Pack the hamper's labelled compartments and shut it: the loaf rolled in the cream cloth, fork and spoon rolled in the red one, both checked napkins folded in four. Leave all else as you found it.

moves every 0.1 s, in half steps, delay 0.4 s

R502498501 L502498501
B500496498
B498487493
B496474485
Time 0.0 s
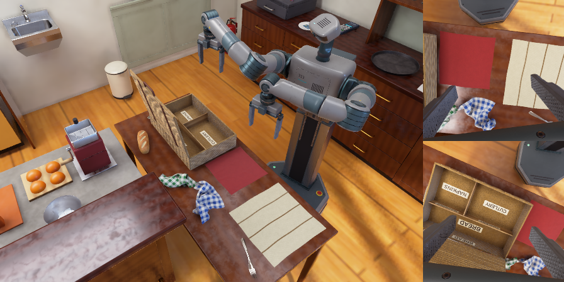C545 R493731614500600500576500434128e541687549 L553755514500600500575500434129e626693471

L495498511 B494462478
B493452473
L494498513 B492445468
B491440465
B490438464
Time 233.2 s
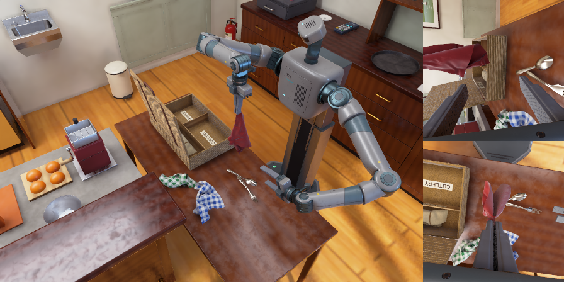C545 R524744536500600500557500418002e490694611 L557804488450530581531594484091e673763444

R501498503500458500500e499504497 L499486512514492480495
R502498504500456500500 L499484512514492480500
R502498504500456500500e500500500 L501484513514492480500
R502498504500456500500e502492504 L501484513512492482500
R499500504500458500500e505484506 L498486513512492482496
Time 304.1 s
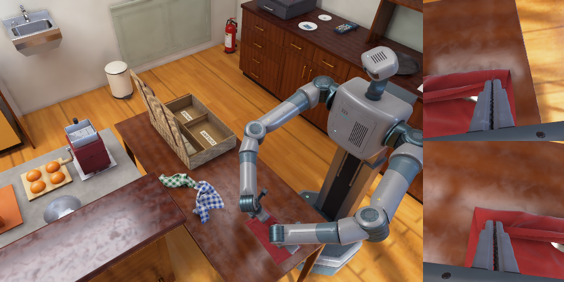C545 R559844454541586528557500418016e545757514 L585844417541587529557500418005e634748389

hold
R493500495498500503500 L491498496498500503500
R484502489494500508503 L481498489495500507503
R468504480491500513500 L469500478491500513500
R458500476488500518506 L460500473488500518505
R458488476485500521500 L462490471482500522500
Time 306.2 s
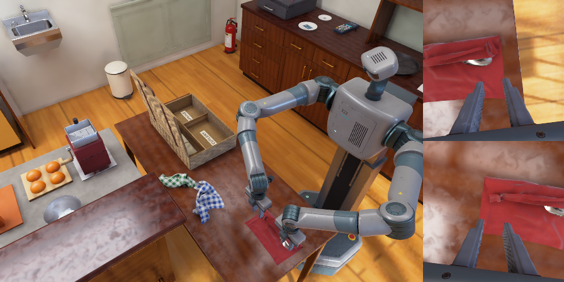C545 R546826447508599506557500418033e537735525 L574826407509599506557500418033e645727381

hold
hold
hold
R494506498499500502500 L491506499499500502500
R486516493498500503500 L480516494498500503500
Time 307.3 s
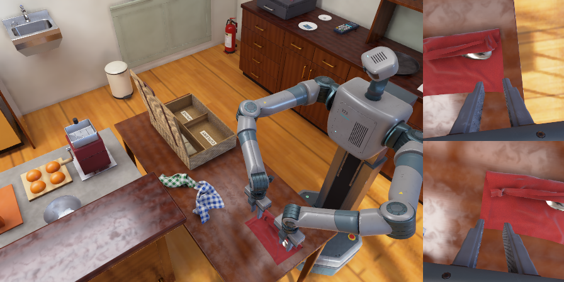C545 R544827446505600504557500418033e537735525 L571827406505600504557500418033e644728381

R489564495 L487564491
R494566498 L492564494
R497556501 L497556498499500502500
R499542502 L500540500
R502522501 L502522501
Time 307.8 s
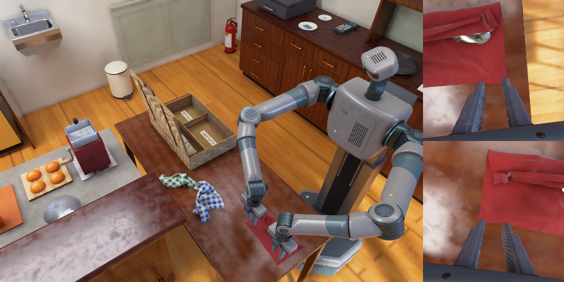C545 R538839443500600501557501418030e538742523 L564840402501600501557500418030e639735384

hold
hold
hold
R501498503
R501500503 L501502503
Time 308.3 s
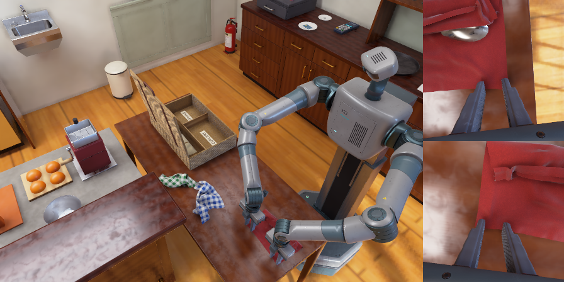C545 R538850442500600501557501418030e540749521 L563850401500600500557500418030e638742386

R501502503 L501504503
R501504503 L502506504
R502506501 L503504502
R503506502 L503504502
R503506502 L502506501
hold
R502504501500500500495 L502506501500500500496
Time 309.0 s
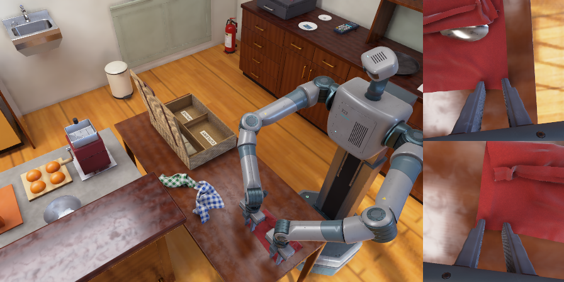C545 R538850442500600501557501418030e540750521 L563851401500600500557500418030e637743386

L501506503
R503504499500500500493 L501504503500500500495
L499504504
R503506502500500500494 L499504504500500500494
R504504501
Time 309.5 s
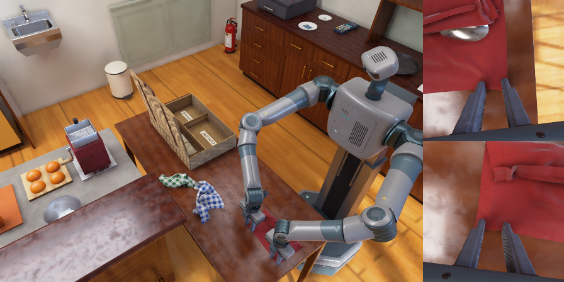C545 R538851442500600500557500418029e540751521 L563851401500600500557500418026e637743386

R504504501500500500495 L501504506500500500495
hold
R503504499502500501497 L501504506500500500497
L498504506
R503504499500500500497 L499504504500500500495
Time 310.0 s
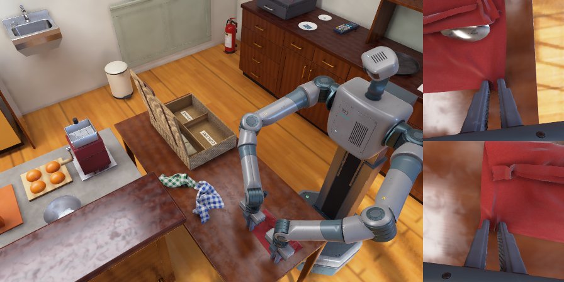C545 R538851442500600500557500418016e540751521 L563851402500600500557500418015e637743387

R504504501 L499504504
R503504502 L501504503
hold
R503506502500500500497
hold
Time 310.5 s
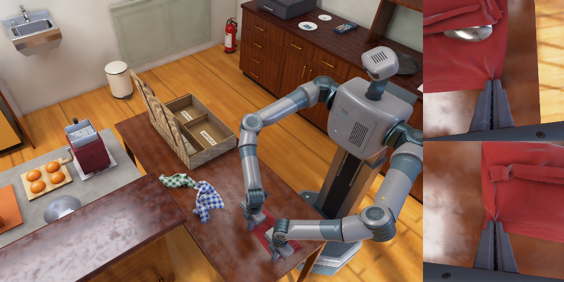C545 R538851441500600500557500418002e540751520 L562851402500600500557500418002e636743387

hold
R503496502499498502500 L501494506499500502500
R504486501498498503500 L501484506498500503500
R508472503495500507500 L504468508495500507500
R509458504494500508500 L506456509494500508500
R513452509493500510500 L511450512493500510500
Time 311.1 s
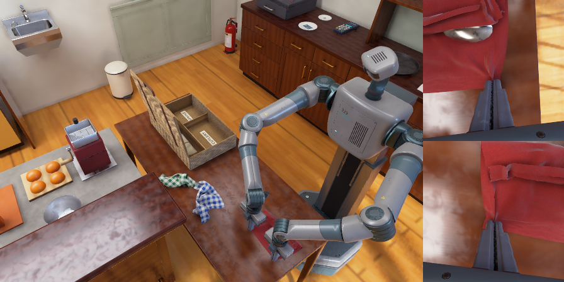C545 R539851441500600500556500417002e540751520 L562851403500600500557500418002e636743387

R516452511493500510500 L515450513492500512500
R520454514492500512500 L519454515492500512500
R523458516492500512500e489462519 L523458516492500512500
R525460520492500512500e490460518 L526460518492500512500
R528464522492500512500e491464516 L530464520492500512500
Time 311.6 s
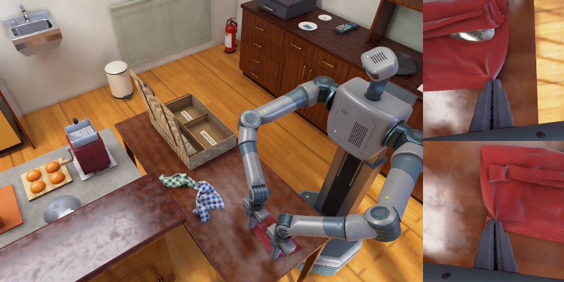C545 R540845441495600497557500418002e538746523 L563845404495600497557500418002e639738385

R532468524492500512500e494474513 L532468524492500512500
R535472524491500513500 L533474526492500512500
R536478525491500513500 L535476527491500513500
R536482525491500513500 L538480526491500513500
R537482528491500513500 L538482526490500515500
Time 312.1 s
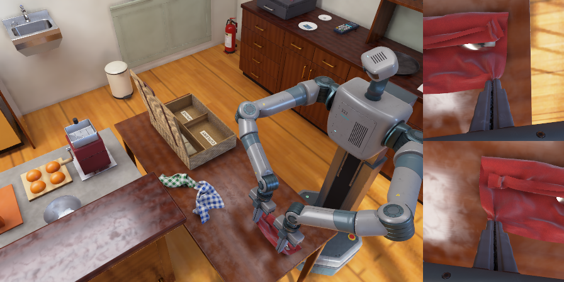C545 R545836444486599491557500418002e536737528 L567836407486599490557500418002e645730381

R537484528490500515500 L538484526490500515500
R538488529490500515500 L538488526490500515500
R540492527490500515500 L538492529491500513500e508502496
R540496527490500515500 L540498527491500513500
R540502527490500515500e504512488 L540502527490500515500
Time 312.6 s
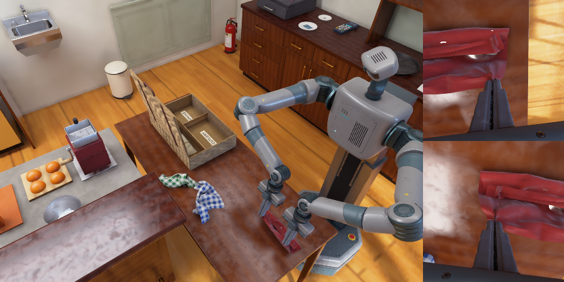C545 R552832449477596484557500418002e534733531 L575831412476596484557500418002e650726378

R537506528490500515500e506516487 L540506527490500515500
R536510525491500513500e506520485 L535508527490500515500e501524496
R531512522492500512500e504520483 L530512523490500510500e494536501
R523506516494500508500e506518487 L522506518493500507500e494524501
R512504511497500505500e504510491 L514504512497500505500
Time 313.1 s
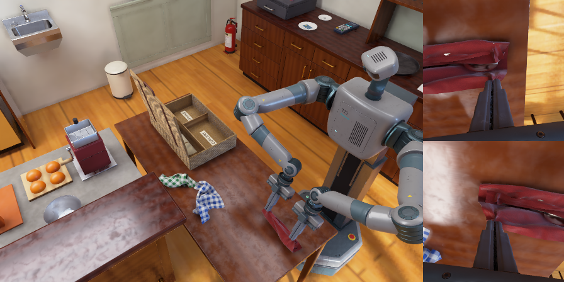C545 R560830455466591477557500418002e534734531 L583830417466591477557500418002e653727376

Re500508500
hold
hold
hold
R508502506499500502500 L505502506499500502500
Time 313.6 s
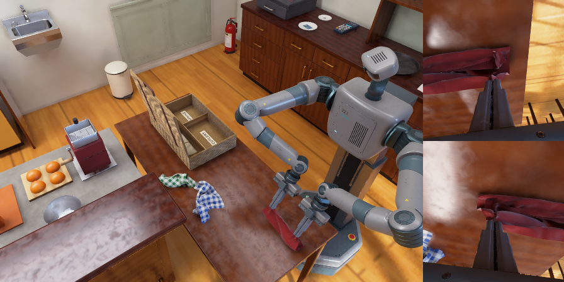C545 R566832459459587472557500418002e536737528 L588832422459587472557500418002e653733376

R513506509498500503500 L512506511498500503500
R520512514497500505500 L521512515497500505500
R522514518495500507500 L526514518495500507500
R525518520495500507500 L530520520495500507500
R525522520494500508500 L527522521493500507500
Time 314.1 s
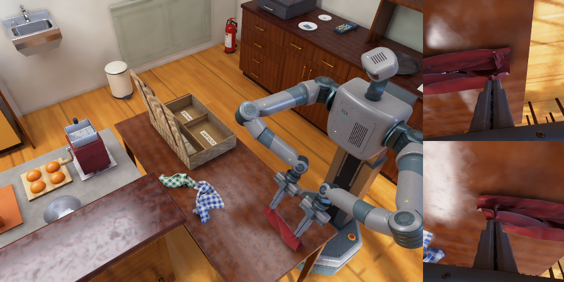C545 R566833459459587472557500418002e536738528 L589833422458586472557500418002e653733376

R525526517495500507500 L525526520494500505500
R523530516495500507500e511536484 L522528518495500507500
R519532515497500505500e512534486 L520532514
R517532514497500505500e510534490 L518534512498500503500
R514530512e507530493 L515530510498500503500
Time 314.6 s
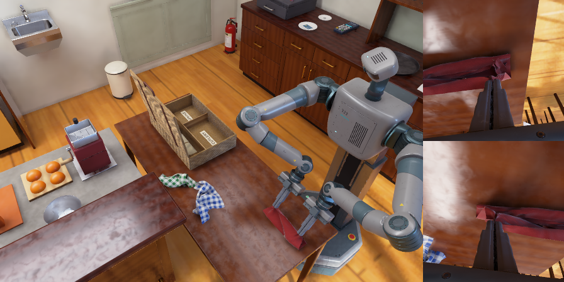C545 R571837463455583469557500418002e537744525 L594837425454583469556500417002e652740377

R512522508 L510522510
R507512505 L505510506499500502500
L502504504
R501500503
hold
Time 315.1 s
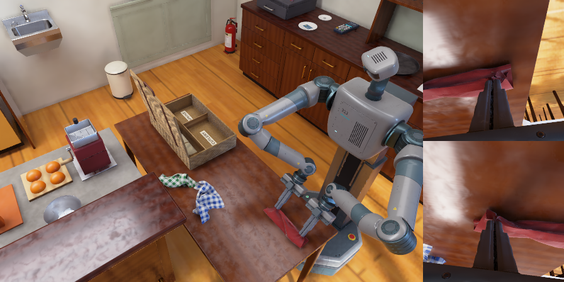C545 R575844465452581467557500418002e539751522 L598844428452581467557500418002e651749378

hold
hold
R505510503 L505500506
R510520507499500502512 L510502510500500500512
R510520507 L510502510
hold
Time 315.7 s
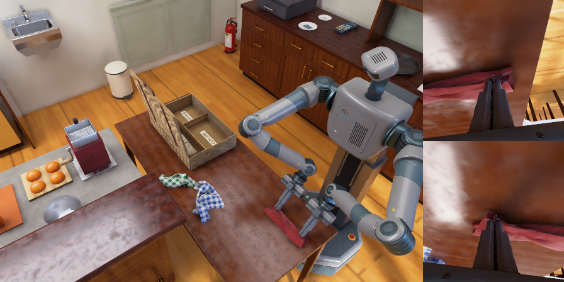C545 R575845465452581467557500418002e540753522 L598845428452581467557500418002e651751378

hold
hold
hold
R508498506502500497500 L509500508501500498500
R516498511505500493503 L520502514503500495503
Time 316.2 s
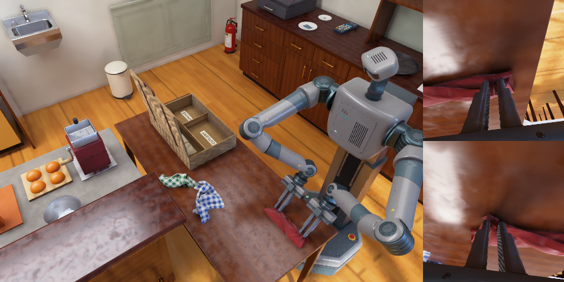C545 R576848466451581467557500418014e541756521 L599845429452581467557500418014e651752379

R528498519508500488500 L533504523508500488500e513508495
R533496526511500484507 L541504528511500484508e521510490
R532486527515500479500 L542496527515500479500e526498487
R527474524516500477505 L537484523516500477505
R521460519514500476500e481448524 L529468515515500479500
R515456517512500479500e481444524 L519462511514500480500
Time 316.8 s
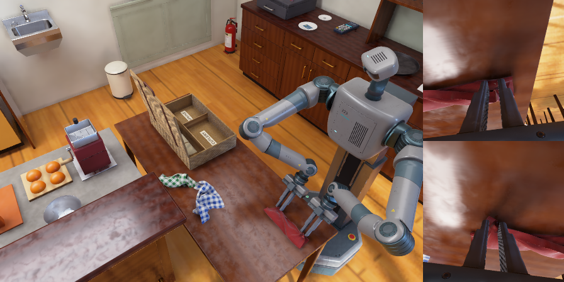C545 R579848468455584469557500418024e541756521 L603846431455584469557500418024e651753379

R508458513510500485500 L513464506510500485500
R504468508507500490500 L508472506507500490500
R502480504 L505482503
L503490502501500498503
L502496501
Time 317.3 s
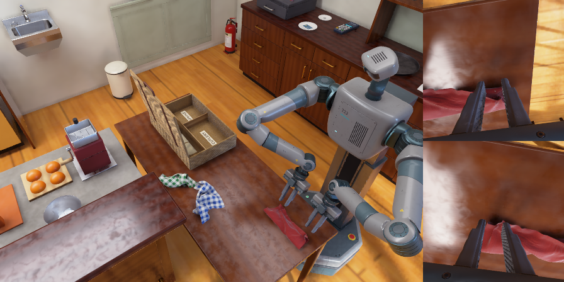C545 R584842472469593478557500418029e537748525 L609841435468592479557500418029e655748376

hold
hold
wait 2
R496490502502500497507 L501490491506502499505
R491480499506500492517 L502480480513502499518
R485464494509500487500 L502468462522504500500
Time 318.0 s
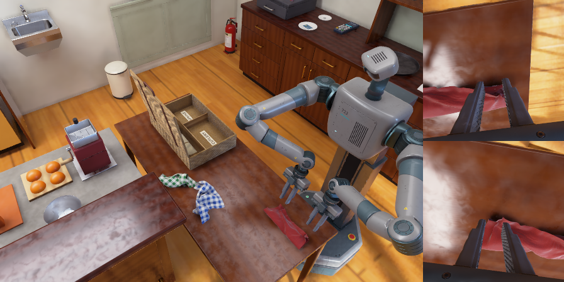C545 R584838472472594481557500418029e536744527 L610839435471594481557500418032e656744375

R483454493511500484512 L504460452528506502514
R480448491514500480500 L503458443535506502500
R478448492515500479512 L501458442538506502514
R477448491516500477500 L495462443539508503500
R478452492516500477511e493460524 L490466447539508503513
R480458494516500477500 L485474451540508506500e579480494
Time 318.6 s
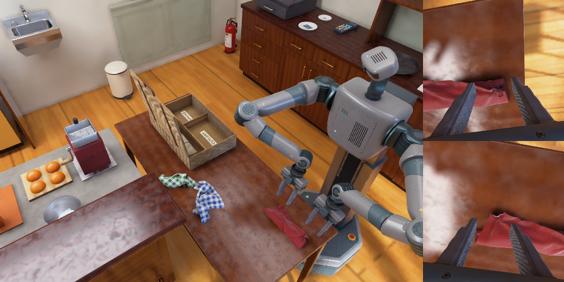C545 R582834472478596485557500418058e535738530 L610835430471595491555509417064e670737369

R482464495515500479503 L481480453540506506503e561498496
R483468496510500482500 L476488457539504510500e547522499
R483472496506500487500 L474494460539504514503e540540498
R483476496506500492500 L472502463537502516500
R483476496505500493505 L470506462537502516503
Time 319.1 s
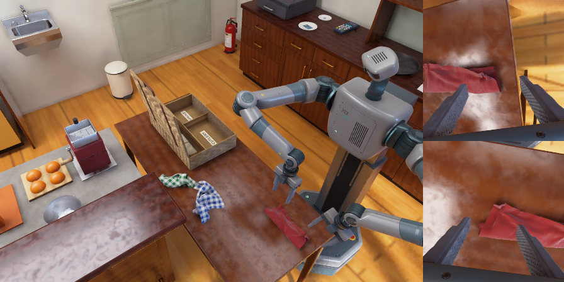C545 R577823469494600496557500418081e533729536 L609828418471593520550533420091e696730365

R487484498505500493500 L469516464537502516500
R487486498503500495500 L466518469536502518500
R488490499503500495500 L466518479530502516500e500602510
R493494500 L476514486523500513500e507608515
L488510492514500507500e510584514
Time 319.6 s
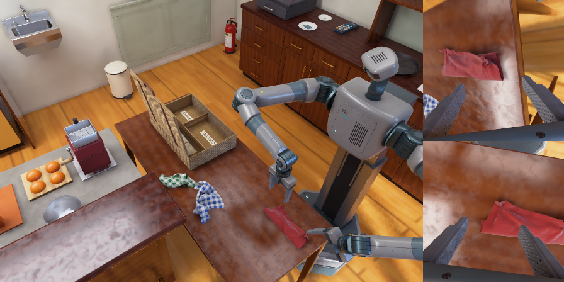C545 R573818468504600503557500418089e532726538 L604827408464581547544559432100e705737364

hold
R501498503500500500500
hold
hold
hold
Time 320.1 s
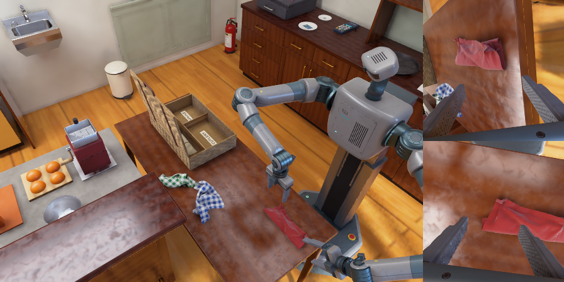C545 R571816467507600505557500418089e532726539 L598831403457565563537576446100e706756366

hold
R501500503500492500500 L500494507499494494500
R499502502497484501500 L498490511496488488500
R498504499496474502500 L496484517495480479500
R498506499495466504497 L495482518493476475500
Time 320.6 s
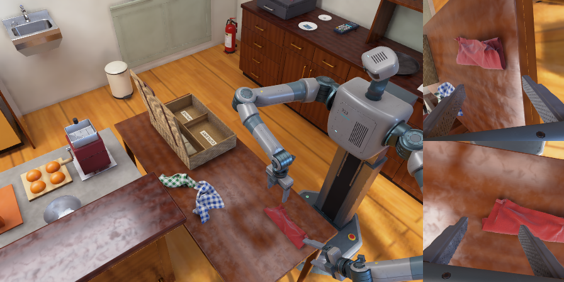C545 R571816467507600505557500418089e532726539 L598831402457564563536577447100e707758367

R499508497495460504500 L495482521493474471500
R499508497493458503500 L495484521493472471500
R498510496493458503500 L494486523493472468500
R498510496493458503500e500502500 L495486521493472468500
R498512496493460503500 L494488523493472468500e453460497
